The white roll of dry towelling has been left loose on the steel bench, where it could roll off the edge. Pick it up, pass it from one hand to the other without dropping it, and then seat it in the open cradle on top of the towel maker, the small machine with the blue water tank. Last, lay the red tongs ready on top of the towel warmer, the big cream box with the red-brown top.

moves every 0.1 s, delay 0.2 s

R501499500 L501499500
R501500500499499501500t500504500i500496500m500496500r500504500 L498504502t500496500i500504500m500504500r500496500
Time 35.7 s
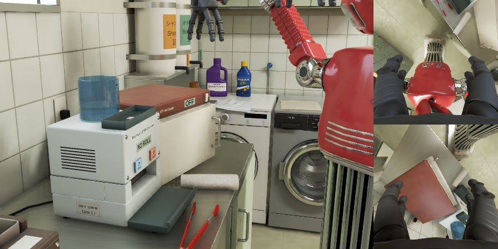C514 R515516617500600500550500413126t518426647i518574647m482574647r482426647e582480659 L573491522500600500450500587126t518574647i518426647m482426647r482574647e639464485

R502501500498498503500t500507500i500493500m500493500r500507500 L495513504501502501500t500493500i500507500m500507500r500492500
R502502500498496505500t500510500i500491500m500491500r500509500 L490525508502504502500t500490500i500510500m500510500r500490500
R503504499497494507500t500510500i500490500m500490500r500510500 L487536510502505503500t500490500i500510500m500510500r500490500
R504506498495492509500t500508500i500490500m500490500r500510500 L484543512503505503500t500491500i500510500m500510500r500490500e493505490
R505508499494490510500t500506500i500489500m500489500r500511500 L482546513503506503500t500494500i500510500m500510500r500490500e485510487
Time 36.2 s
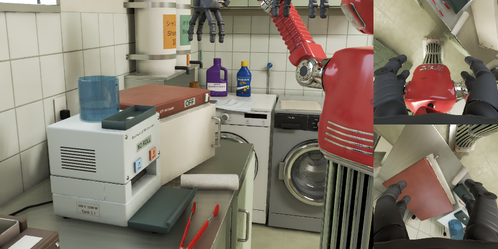C514 R516517617494600497554501416113t518435647i518565647m482565647r482435647e583482662 L570499524498600502454497589113t518565647i518435647m482435647r482564647e638465483

R506509499494489512500t500505500i500489500m500489500r500511500 L481549515503507504500t500495500i500511500m500511500r500489500e479515483
R505509498493489512500t500506500i500489500m500489500r500511500 L481548514504506504500t500494500i500504500m500504500r500496500e480515487
R505508497493489512500t500507500i500491500m500491500r500509500 L482548513504506504500t500493500i500504500m500504500r500496500e481513492
R506509499493489512500t500508500i500496500m500496500r500504500 L482548513503506504500t500497500i500501500m500501500r500499500e480513495
R506509499494489512500t500508500i500497500m500497500r500503500 L482548514503507504500t500497501i500513500m500513500r500487500e478515497
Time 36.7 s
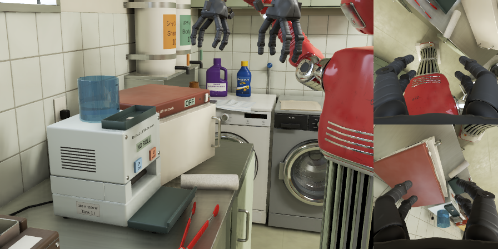C514 R518522615476595482569504428086t518446647i518548647m482548647r482452647e588495676 L559526531493599509464489593089t518553647i518448647m482448647r482551647e630471477

R505509498494489512500t500499500i500494500m500494500r500506500 L482548514504507503500t500502500i500501500m500501500r500499500e477516499
R505510497493489513500t500508499i500480497m500480497r500520497e509537518 L481549513504506503500t500499500i500500499m500500499r500500499
R505510498493489513500t500500499i500500499m500500499r500500499e515532515 L481548513503506504500t500497500i500503500m500503500r500497500
R506509499494489512500t500503500i500506500m500506500r500494500 L482547513503506504500t500497500i500499500m500499500r500501500
R506509498494489512500 L482548513504507504500t500498499
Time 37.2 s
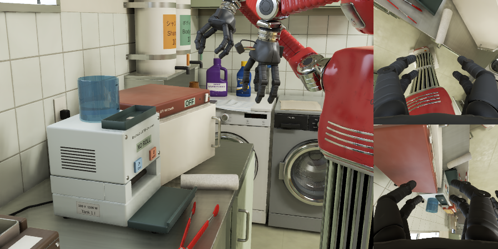C514 R520528613460584464581514442062t518456647i518534646m482534646r482466646e590516688 L549554539488598516477482596082t518551647i518453647m482453647r482547647e617480476

R505509498493489512500 L481548513504507504500
R505509498493489512500 L481549513504507504500
R505509499494490512500 L482548514503506504500
R505510499494490512500 L482549513503506504500e477529510
R504508499494491510500 L484545512503506504500
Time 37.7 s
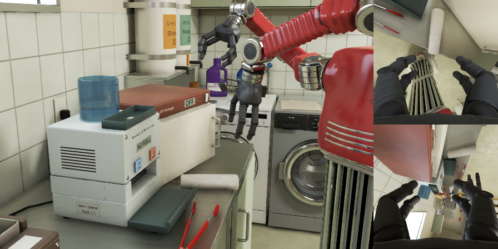C514 R522533611451567444586527458071t518456647i518544647m482544647r482456647e601531694 L538581547484596524491474596079t518548646i518452647m482452647r482547647e603494477

R503506499495492508500 L487543511503504503500
R502504499497494506500 L490537509502503502500
R502503499498496504500 L494526506
R502501500499498503500 L498513503500500501500
L500504501
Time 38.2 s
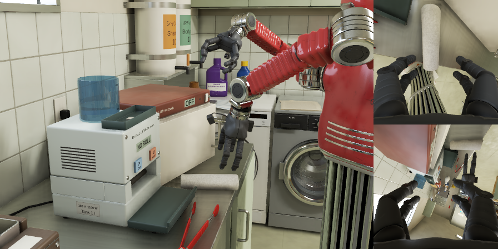C514 R523537610451554432587538468071t518456647i518544647m482544647r482456647e610541696 L530605553482594530500470595080t518548646i518452647m482452647r482547647e591510482

hold
R500499500
hold
hold
hold
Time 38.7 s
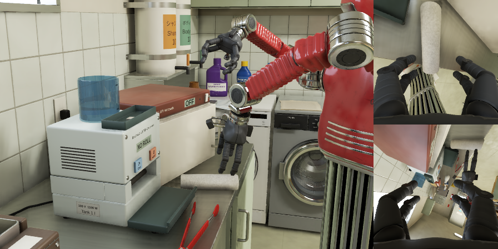C514 R524537610450553431586540468071t518456647i518544647m482544647r482456647e611543696 L530607553482594530500470595080t518548646i518452647m482452647r482547647e590512483

R501498500 L501497500
R501498500
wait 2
L499507500t500498500i500502500m500502500r500498500
L498516501t500495500i500505500m500505500r500496500
L497522502t500493500i500510499m500510499r500490499
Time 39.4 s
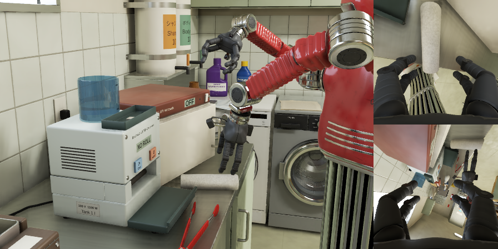C514 R524537610450553431586539468071t518456647i518544647m482544647r482456647e611543696 L530607553482594530500470595080t518548646i518452647m482452647r482547647e590512483

L497523502t500500501i500501500m500501500r500499500
L498523502t500499500i500501500m500501500r500499500e494520499
L499519502i500498500m500498500r500502500e494522497
L499516502t500499500e496519497
L499513502e497515498
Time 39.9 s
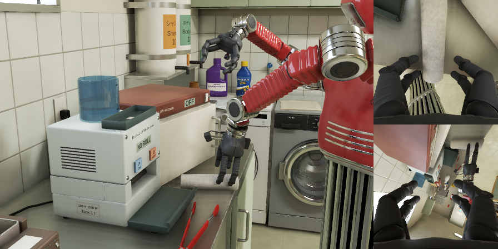C514 R524537610450553431586539468071t518456647i518544647m482544647r482456647e611543696 L529618554482594530500470595070t518544647i518457647m482457647r482543647e587521484

L500507502500500501500e498509499
Le499502501
hold
hold
Lt500498500i500502500m500502500r500498500
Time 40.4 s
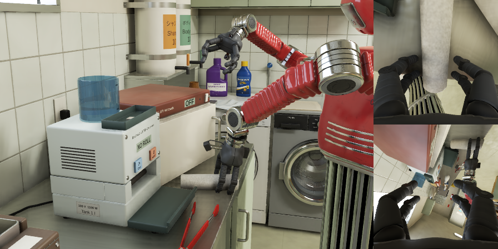C514 R524537610450553431586539468071t518456647i518544647m482544647r482456647e611543696 L528625555481594530500470595070t518543647i518457646m482457646r482543646e585527483

Lt500495500i500505500m500505500r500495500
Lt500492500i500509500m500509500r500491500
Lt500490500i500511500m500511500r500489500
Lt500489500i500511500m500511500r500489500
Lt500498500i500503500m500503500r500497500
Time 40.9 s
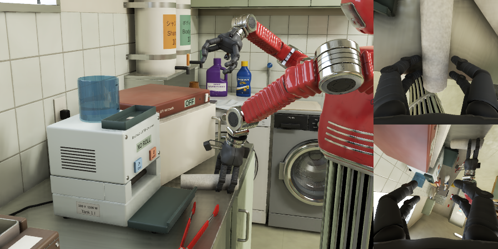C514 R524537610450553431586540468071t518456647i518544647m482544647r482456647e611543696 L528624555481594530500470595057t518537647i518463646m482463646r482537646e585527484

Lt500488497i500516496m500518496r500484496
Lt500478493i500530490m500532490r500470490
Lt500473490i500537486m500539485r500463486
Lt500474491
R501499500500499500500 L500497500r500465487
R500499497501497501500 L500490499r500466487
R498500493503495503500 L501480499
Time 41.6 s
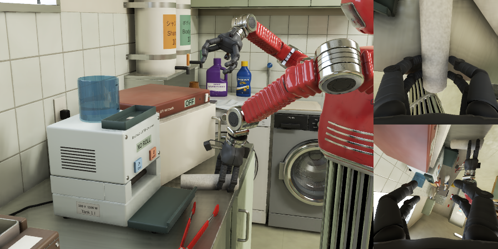C514 R524537610450553431586540468071t518456647i518544647m482544647r482456647e611543696 L528624555481593530501470595048t518532646i518468646m482466646r482531646e585527484

R497501488505492505500 L501470499
R497501485506489507500 L502462498500501500500
R496501481508487508500 L502458497499503500500
R495502478509485509500 L502457496498506500500
R495503477509484510500 L501454495497512501500
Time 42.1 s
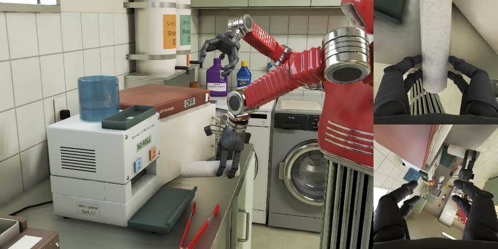C514 R523538604456554428586549485071t518456647i518544647m482544647r482456647e604543696 L529610554481594530501470595048t519532646i518468646m482467646r482531646e588521481

R495503477509484510500 L501450494496517501500
R496502477509484510500 L502447492494521501500e507486496
R496502477509484510500 L503448491493524501500e506485501
R495502477509484510500 L502446490493525501500e506485503
R495502477509485509500 L502448490493524501500e505486505
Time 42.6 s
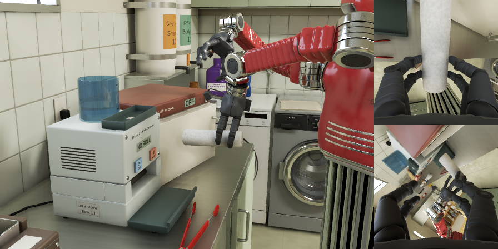C514 R520540591468560427575564520071t518456647i518544647m482544647r482456647e586542693 L530585550488596526530478593048t519532646i518468646m482467646r482531646e592512477

R496502480508487508500 L501452491494521501500e505487507
R498501484506490507500 L501457492495519501500e504488508
R498500489504493505500 L502467494496514501500
R499499493503495503500 L502478496497509501500
R500499497501497502500 L501488498
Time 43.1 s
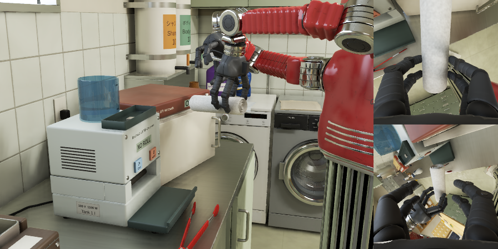C514 R518542580476566429556569546071t518456647i518544647m482544647r482456647e569542686 L531559545496598519565488575048t519532646i518468646m482467646r482531646e595504480

hold
R501499501500500500500
hold
hold
hold
L501499501
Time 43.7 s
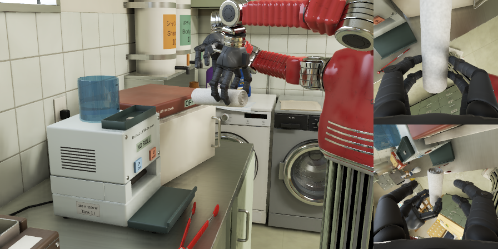C514 R517542579478567429553569549071t518456647i518544647m482544647r482456647e566541684 L531555544496598517569490571048t519532646i518468646m482467646r482531646e596503481

L501499501
hold
hold
R498505493i500499500m500499500r500501500
R495513486499500499500t500506499i500491499m500491499r500509499
R493520480498500498500t500501500i500499500m500499500r500501500
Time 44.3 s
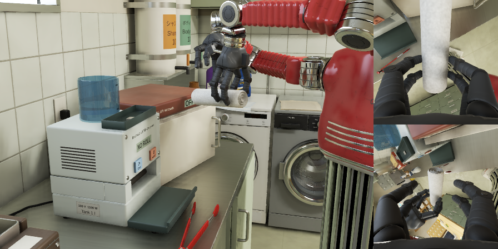C514 R517543579477567429553569549071t518456647i518544647m482544647r482456647e566541684 L531555544496598517569490571048t519532646i518468646m482467646r482531646e595503481

R491523477498500498500t500504500i500494500m500494500r500506500
R493521478t500499500i500502500m500502500r500498500
R494517481499500499500i500501500m500501500r500499500
R496512486t500499500
R497510489
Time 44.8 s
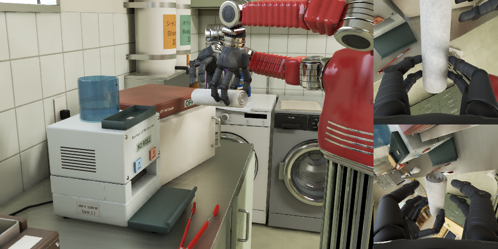C514 R513554568480566428555569548064t518460647i518539646m482539646r482461646e559543680 L531555544496598517569490571048t519532646i518468646m482467646r482531646e595503481

R499505494
R501500498
hold
Rt500502500i500498500m500498500r500502500
Rt500505500i500495500m500495500r500505500
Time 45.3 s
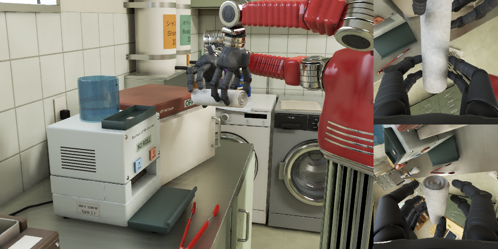C514 R512558563480566428555569547065t518459647i518540646m482540646r482460646e556544677 L531555544496598517569490571048t519532646i518468646m482467646r482531646e595503481

Rt500508500i500491500m500491500r500509500
Rt500510500i500489500m500489500r500511500
Rt500504500i500497500m500497500r500503500
Rt500509498i500487497m500486497r500512497
Rt500519494i500473491m500472491r500525492
Rt500527491i500463486m500462486r500535487 L501499500500501500500
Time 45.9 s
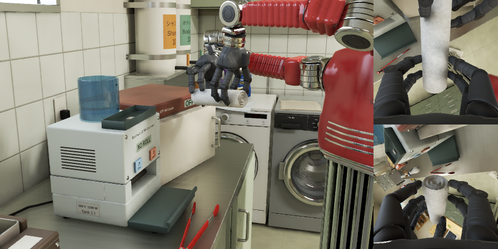C514 R512558563480566428555569547051t518466647i518533646m482534647r482469646e556544677 L531555544496598517569490571048t519532646i518468646m482467646r482531646e595503481

Rr500533487
Rt500525492r500532488
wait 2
Lt500488497i500519495m500521495r500482495
L501497500t500501500i500501500m500501500r500499500
Li500499500m500499500r500501500
hold
Lt500500499
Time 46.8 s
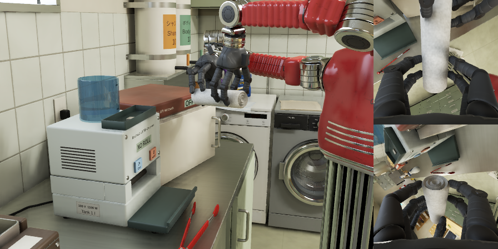C514 R512558563480566427555569547048t518468646i518531646m482532646r482471646e556544678 L531555544497598517570490571050t519533646i518467646m482466646r482532646e595503481

Lt500501500i500499500m500500499r500501500
Lt500505500i500496500m500496500r500505500
L502497500t500508501i500491500m500492500r500510500
L505490496t500510500i500489500m500489500r500512500
R500497499 L509481490t500508500i500491500m500492500
R496491495501504497500 L514472483t500505500m500496500
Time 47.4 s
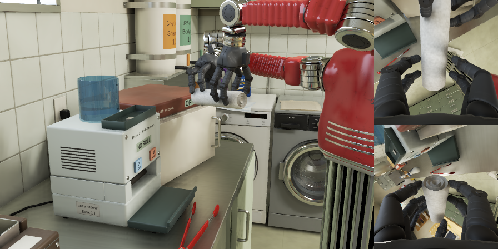C514 R512558564480566428555569547048t518468646i518531646m482532646r482471646e556544677 L531554543497598517570490571064t519540646i518460647m482459646r482540646e596503481

R489483489502509494500 L517466477i500498500
R481475480504514490500 L520469470
R473469474505520486500 L523474462e525487468
R469468471506523484500 L525487454e528493461
R468471472506525483500e463479441 L526497450e529500456
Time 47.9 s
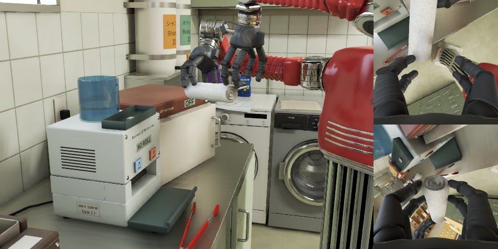C514 R505551558477572435569559541048t518468646i518531646m482533646r482472646e546544669 L539539531496598517570491571082t519546646i518449646m482453646r482546646e603496471

R467478475506525482500e472476444 L526503449e529506456
R467484478506525482500 L526505449e530509458
R466491480506525482500 L526506448e532511460
R467497482505524483500 L525505449e533510465
R468503486505523484500 L524504452e532511469
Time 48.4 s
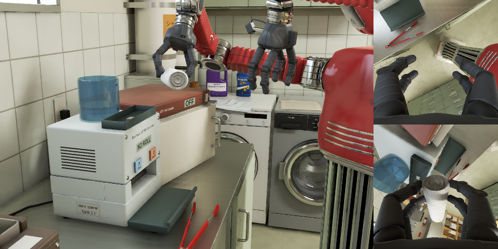C514 R487539544478587456596527507048t518468646i518531646m482532646r482471646e527533637 L554540503496598517570490571078t519547646i518453647m482453646r482546646e620496448

R470506489505521485500 L522503456e530511474
R478507492503516489500 L517503467
R486505496502511493500 L512501478
R493502500501506497500 L506499490
hold
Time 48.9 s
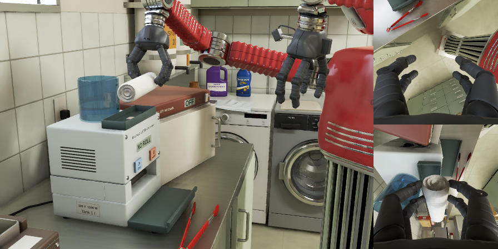C514 R472543537490595470596501472048t518468646i518531646m482532646r482471646e523526612 L565543480496598518570490571078t519547646i518453647m482453646r482546646e636502433

hold
L501499501
R500499500
R497504500498500501500
R494510500498501501500
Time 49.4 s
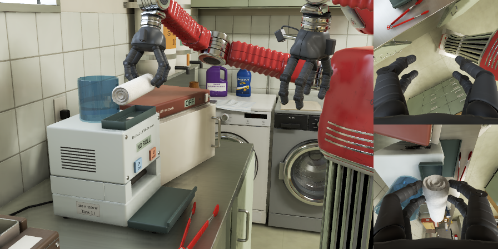C514 R470543537491595471595500469048t518468646i518531646m482532646r482471646e523525609 L565543479496598517570490571078t519547646i518453647m482453646r482546646e638503431

R493513501498501501500
R494515501498501500500
R497516501
R499515501499500501500
R501513501
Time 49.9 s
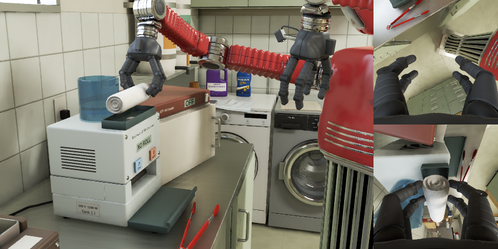C514 R467551537490594469595500468048t518468646i518531646m482532646r482471646e523529611 L565543479496598517570490571078t519547646i518453647m482453646r482546646e638503431

R502510500
R501504500
R501500500
hold
hold
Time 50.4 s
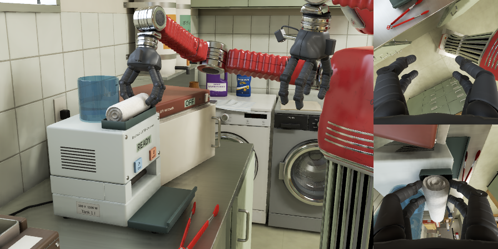C514 R467557537489594468595500468048t518468646i518531646m482532646r482471646e522534613 L565543479496598517570490571078t519547646i518453647m482453646r482546646e638503431

R501497501t500519495i500473492m500472492r500525492
Rt500507499i500490498m500490498r500509498
R501497501500500500500t500499500i500500501m500500501r500499500
Ri500501500m500501500
R501497500
Rt500500499i500501500m500500499r500500499
Rt500498500i500502500m500502500r500498500
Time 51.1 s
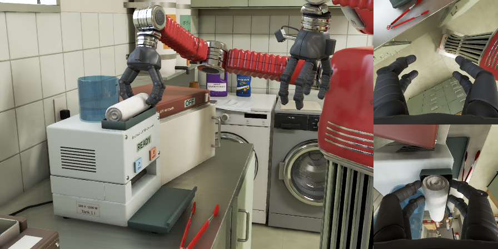C514 R467557537489594469595500468052t518465646i518533646m482534647r482468646e522533613 L565543479496598517570490571078t519547646i518453647m482453646r482546646e638503431

R501497501m500502500r500498500
R502489502
R502480503r500498500
R503471504i500501500r500497500
R504465505t500501500i500499500m500498500r500501500e504480495
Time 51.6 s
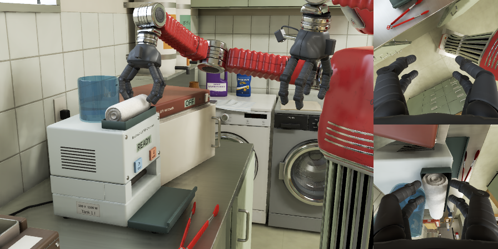C514 R467554537489594468595500468056t518464646i518535646m482536646r482467646e522533613 L565543479496598517570490571078t519547646i518453647m482453646r482546646e638503431

R510458500498499503500t500505500i500495500m500495500r500503500e505478500
R518459491496498506500
R527476476494497509500t500502500r500503500
R532495463492496512500t500510498i500485497m500485497r500516497
R531511457493496511500t500502500i500497500m500497500r500503500
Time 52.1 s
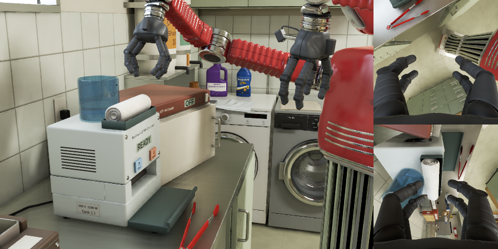C514 R471536537486593465595503469049t518467646i518532646m482532646r482468646e524523612 L565543479496598517570490571078t519547646i518453647m482453646r482546646e638503431

R529519457495497508500t500499501i500503501m500502501r500497501
R526526458498498505500t500496501e497510487
R522532460501499502500
R518536463504500499500m500502500
R516540465506500497500
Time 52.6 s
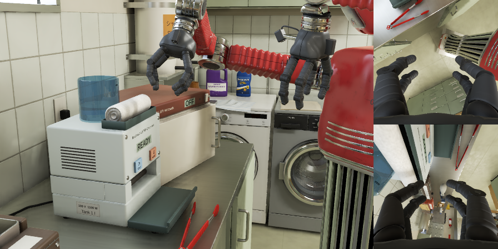C514 R487544512472585456595518474045t518469647i518530647m482530647r482470647e523529610 L565543479496598517570490571078t519547646i518453647m482453646r482546646e638503431

R514541467506500496500
R513541468507501496500
R513544468508501495500
R511543469508501495500e508512460
R511544469508501494500e511511458
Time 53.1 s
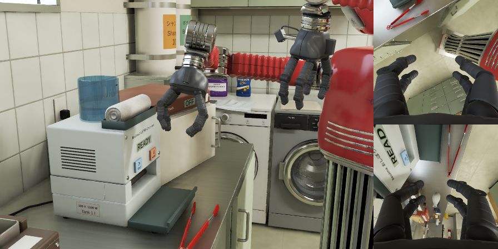C514 R495568493478592467596514475046t518469647i518531647m482531647r482469647e523536592 L565543479496598517570490571078t519547646i518453647m482453646r482546646e638503431

R511543470508501494500
R510545471508501495500
R509543473507501496500
R508544479505501497500
R505540485503501498500
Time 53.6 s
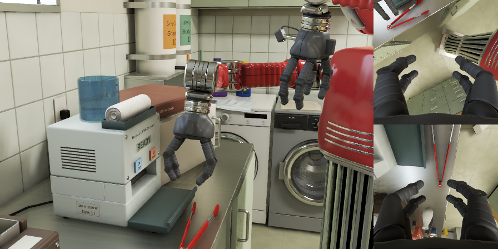C514 R501593477488598483597508475046t518469647i518531647m482531647r482469647e530543568 L565543478496598517570490571078t519547646i518453647m482453646r482546646e638503431

R501530492
R500521497501500500500
R501510500
R501502500
hold
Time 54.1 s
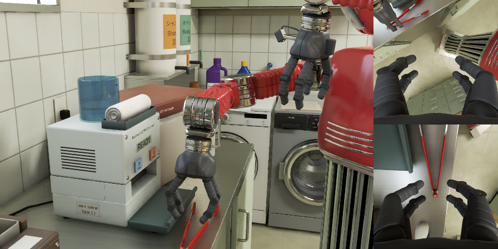C514 R503611471491599488597506475046t518469647i518531647m482531647r482469647e538552555 L565543479496598517570490571078t519547646i518453647m482453646r482546646e638503431

hold
R499508500i500499500m500499500r500501500
R498519499499501501500t500501500
R498525499
R498525499
R499522499
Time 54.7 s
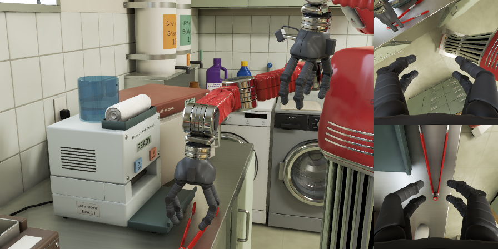C514 R502616471490599487596506474045t518469647i518530647m482531647r482470647e539555554 L565543479496598517570490571078t519547646i518453647m482453646r482546646e638503431

R499517499
R500509499
hold
hold
R501498501
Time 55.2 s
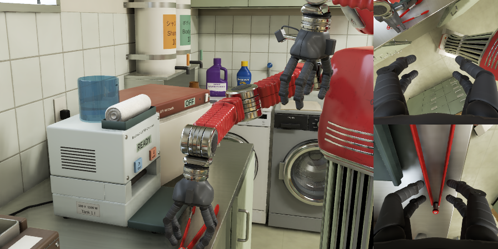C514 R501627470490599487596506474044t518470647i518530647m482530647r482470647e542561551 L565543479496598517570490571078t519547646i518453647m482453646r482546646e638503431

hold
Rt500503500i500496500m500496500r500504500
Rt500505500i500495500m500495500r500505500
Rt500505500i500495500m500495500r500505500
Rt500505500i500495500m500495500r500505500
Rt500505500i500495500m500495500r500505500
Rt500505500i500495500m500495500r500505500
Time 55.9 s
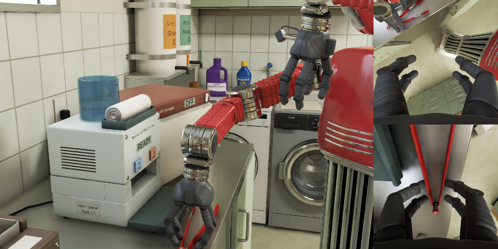C514 R501627470490599487596507474034t518475647i518525647m482525647r482475647e542561551 L565543479496598517570490571078t519547646i518453647m482453646r482546646e638503431

Rt500499500i500499500m500495500r500505500
Rm500495500r500505500
Rm500495500r500505500
Rt500506499i500491498m500493498r500507498
Rt500516494i500477491m500480491r500521491
Rt500525489i500465483m500468482r500533482
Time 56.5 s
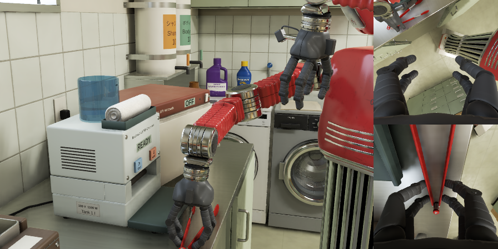C514 R501627470490599487596507474032t518476647i518524647m482519647r482481647e542561551 L565543479496598517570490571078t519547646i518453647m482453646r482546646e638503431

Rt500524489i500466482m500466480r500535480
Rt500516493i500479489m500470483r500530483
R501494501t500510496i500487494m500477489r500522489
R501488501i500487495
R501479500t500509496i500489495m500479490r500520490e496486501
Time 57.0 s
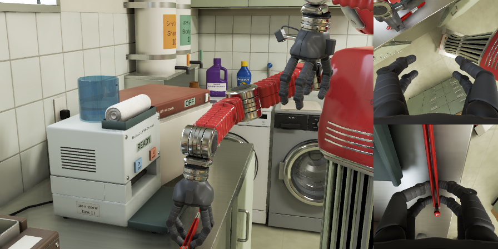C514 R501627470490599487596507474007t518487643i518510643m482512644r482488644e542561551 L565543479496598517570490571078t519547646i518453647m482453646r482546646e638503431

R501470500e496483501
R501465500t500510496i500486494m500477489r500522490e497484501
R501465501t500512494i500482491m500474486r500525487e497483501
R501470501t500515493i500479489m500471484r500528485
R501477501t500516492i500478488m500470483r500530483
